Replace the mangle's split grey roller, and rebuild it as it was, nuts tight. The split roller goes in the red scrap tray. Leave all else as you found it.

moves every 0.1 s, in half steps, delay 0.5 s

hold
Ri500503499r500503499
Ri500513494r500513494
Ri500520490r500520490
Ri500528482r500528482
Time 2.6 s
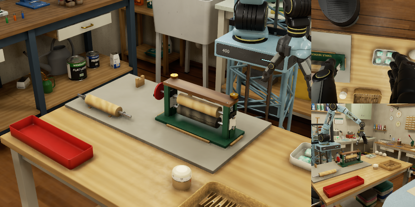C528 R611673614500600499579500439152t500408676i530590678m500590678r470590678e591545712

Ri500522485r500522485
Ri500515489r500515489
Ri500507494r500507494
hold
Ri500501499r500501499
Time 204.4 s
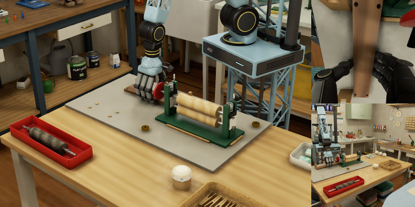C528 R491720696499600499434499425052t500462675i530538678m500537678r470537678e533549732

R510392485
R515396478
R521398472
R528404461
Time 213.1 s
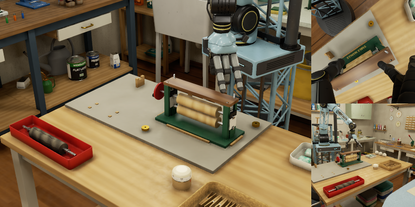C528 R554676635499600500525500403093t500435676i530625657m500552678r470623658e563539729

R532500499501452498500t500511500m500496500
R532500499500452500500t500512500
R532498499500450500500t500512500
R533498498500450500500t500501500m500498500
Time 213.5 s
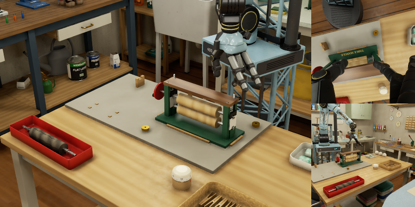C528 R562676635499600500563500422066t500446676i530625657m500536678r470623658e562539729

R532500499501452498500t500509498i500497502m500485496r500499500
R534500500501452498500t500502500i500500499m500500499r500501499
R532502499500452500500t500506500i500501499m500503501r500502498
R535502498498450499500m500508502r500503497
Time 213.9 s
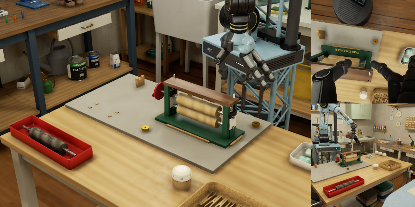C528 R568676635499600500584500446051t500456676i530625657m500531678r470623658e561540729

R535506498500450500500r500505496
R532512499501452498500
R532524499501452498500r500504496
R532538499500452500500r500501499
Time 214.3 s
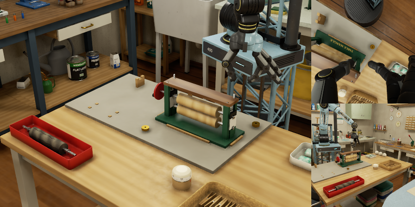C528 R576676635500600500598500480035t500464676i530622659m500523676r470621661e559540728

R530560501500458500500
R522578500500468500500
R511586498498482499500
R504588500
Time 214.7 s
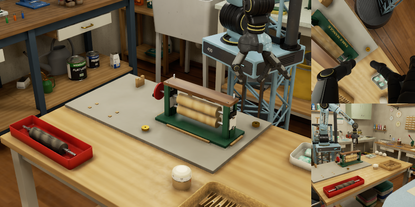C528 R584678634500600500598500521040t500467676i530625656m500530678r470624657e554543723

R502588501
R499586502
R499572502
R499552502
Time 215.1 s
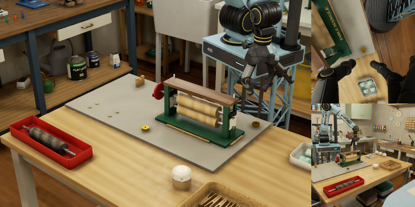C528 R589689634499600501589500546040t500467676i530625656m500531678r470625657e548548714

R499528502
R500508500500500500500
hold
hold
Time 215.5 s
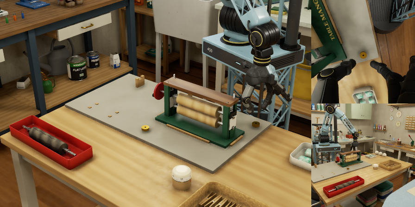C528 R589708634500600500587500549040t500467676i530625657m500531678r470625657e545556700

R501514503
R501530503
R502534501
R500528500
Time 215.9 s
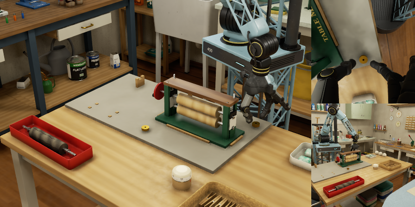C528 R589716634500600500587500549040t500467676i530625657m500531678r470625657e544559694

R499516502
hold
hold
Rt500504500m500497500
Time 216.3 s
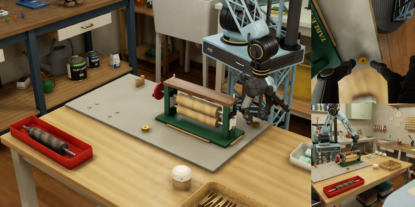C528 R590719634500600500587500549040t500467676i530625657m500531678r470625657e544560692

Rt500507500m500493500
R500504500t500510500m500490500
Rt500503499m500497499
Rt500508498i500496504m500491497r500496503
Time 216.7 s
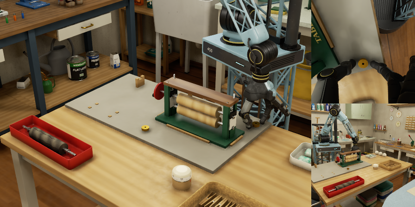C528 R590722634500600500587500549040t500467676i530625657m500531678r470625657e545562689

Rt500514496i500493506m500485495r500493506
Rt500516496i500493506m500483495r500493506
Ri500492506m500488496r500492506
R503496503i500492506m500488496r500492506
R503482503i500492506m500487495r500492506
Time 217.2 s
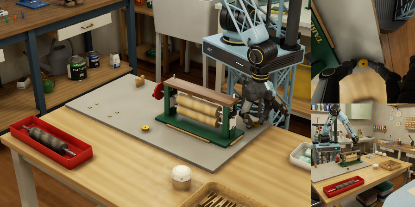C528 R589722634499600499587501549030t500470676i530625657m500524678r470625657e545562689

R498456499501496498500i500492505m500485495r500492505
R493430495501488498500i500492505r500492505e477476553
R486416491500480500500i500492505r500492505e474474563
R479416488500472500500t500510497i500492505r500492505
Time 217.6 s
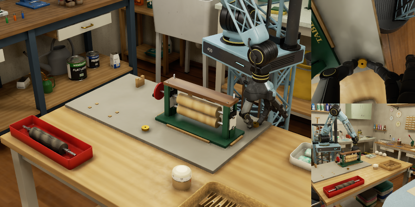C528 R589722634499600499587501549022t500474675i530616664m500520676r470616664e545562689

R476426484500466500500i500492504m500484494r500493504
R474440484500464500500
R474450484500464500500
R475456482501464498500i500496501
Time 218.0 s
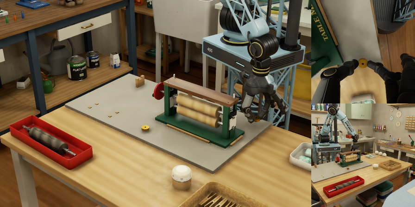C528 R589714634500600500585500552022t500475675i530608670m500521677r470607670e543558696

R476462484503462499500
R474462484502464501500
R476462484499464502500
R476462484500464500500
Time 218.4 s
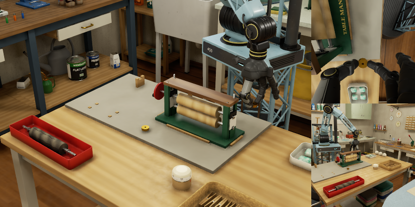C528 R584697631500600499568501573022t500475675i530598675m500521677r470599675e536555709

R474462484500464500500
R474462484500466500500
R477462487500464500500
R476462484500464500500
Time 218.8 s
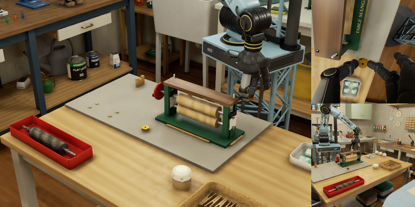C528 R578688627500600500546500589022t500475675i530594676m500521677r470599675e529557712

R477464483500464500500
R476466484500464500500
R476476484500466500500
R476490484500466500500
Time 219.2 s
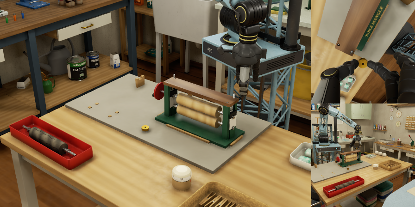C528 R574681624500600500524500597022t500475675i530594676m500521677r470599675e524559715

R480510486499472502500
R488532493499484502500
R496534499500492500500
R500518500
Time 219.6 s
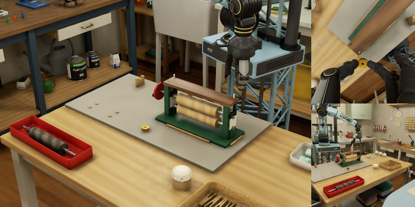C528 R569673621500600500496500600022t500475675i530594676m500521677r470599675e518563716

hold
hold
hold
R500506500
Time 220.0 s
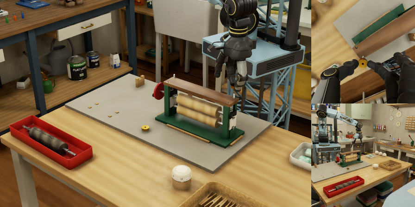C528 R564675618500600500477500597022t500475675i530594676m500521677r470599675e513568714

R500510500499502502500
R500514500
R499516502500500500500
R499518502
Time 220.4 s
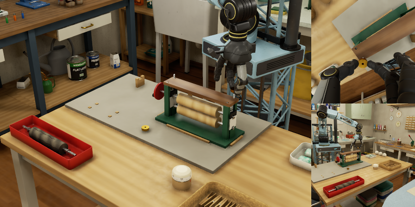C528 R565677618500600500475500597022t500475675i530594676m500521677r470599675e512569713

R500518500
R502510501
hold
hold
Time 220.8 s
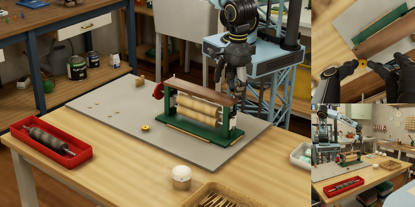C528 R565679618499600500476500597022t500475675i530594676m500521677r470599675e512569713

R500502500500514500500t500511497m500481493r500499500
R501502498500532500500t500512496m500479491
R501500498500558500500r500498500
R501500498500580500500r500497501
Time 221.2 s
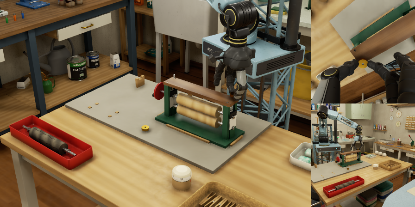C528 R564682618500600500476500597022t500475675i530594676m500521677r470599675e511570712

R500500500500592500500m500480492e550460504
R500500500500592500500m500479491
R500500500500582500500
R500498500500564500500
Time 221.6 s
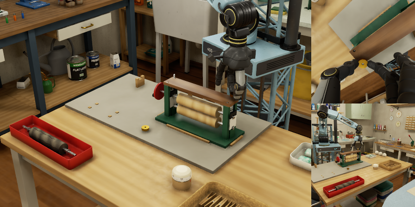C528 R564682618500600500487500599022t500476675i530594676m500521677r470597675e513569712

R498498499500536500500
R500498500500512500500
hold
hold
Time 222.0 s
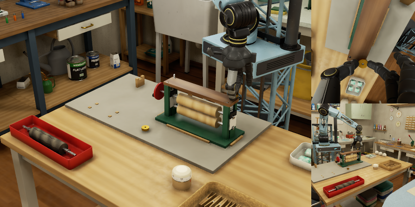C528 R564682618500600500548500588022t500476675i530594676m500521677r470595676e524560713

R502496501t500506498m500489496
R505494504t500501500m500499500
R508494507t500499500m500501500
R508496512
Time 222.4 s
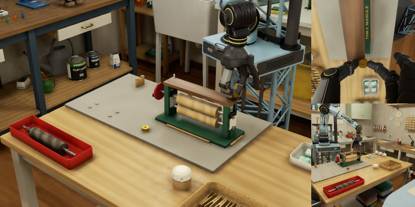C528 R565682618500600500572500569022t500476675i530594676m500521677r470595676e529557713

R500498522t500501499m500502500
R493498534i500502499m500502500r500502499
R499498542t500502498m500505500
R512500541t500503498m500504500
R527502532t500504498
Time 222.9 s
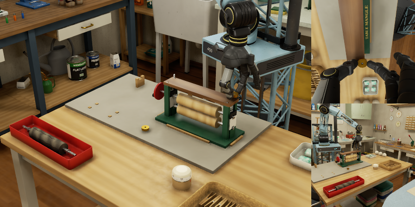C528 R565681619500600500572500570025t500472676i530594676m500521677r470595676e530556714

R538500519t500506498
R544500502
R545502483t500505499
R534502468
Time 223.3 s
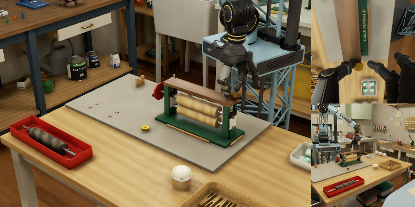C528 R565681625500600499572501569034t500467677i530596675m500524677r470596676e532553720

R518500464t500499500
R504500463t500497501
R490500464
R474500473t500495502
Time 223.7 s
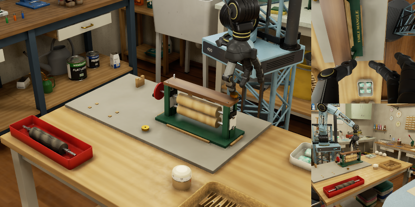C528 R570681629499600500573501569030t500472674i530596675m500526677r470596675e535551720

R463500484t500494502
R457502501t500493502
R459502517t500493502
R467504530t500494502
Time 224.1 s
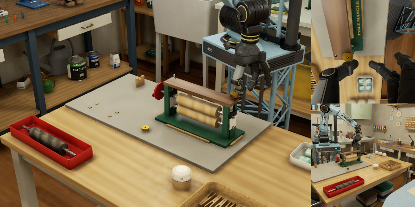C528 R575681622500600500572500570027t500475674i530596675m500526677r470596675e535554713

R479504537t500498501
R495502541t500501500
R510500540t500503500
R525500531t500505499
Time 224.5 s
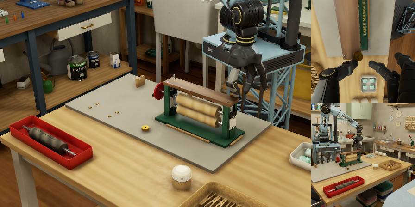C528 R569681618500600500571500570031t500472675i530596675m500526677r470596675e532556712

R538500519t500506499
R544500502t500508498
R545500483t500508498
R537500465
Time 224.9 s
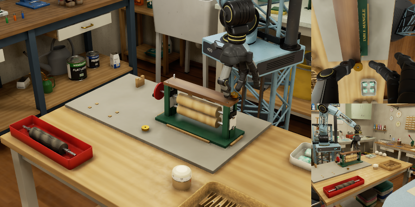C528 R565681624500600500572500570038t500464677i530596675m500526677r470596675e532553718

R521500461
R504500461t500498501
R489500462t500497501
R474500473t500495501i500506498m500501500r500505497
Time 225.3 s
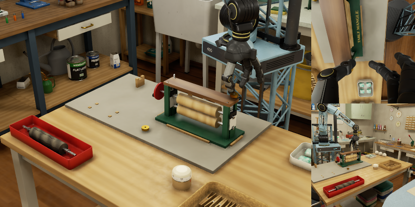C528 R570681630499600500573500568033t500469676i530596675m500526677r470596675e536551720

R463500486t500494502i500507497r500507497
R459502501t500493502r500506497
R458502516t500493502
R466504532500502500500t500495501
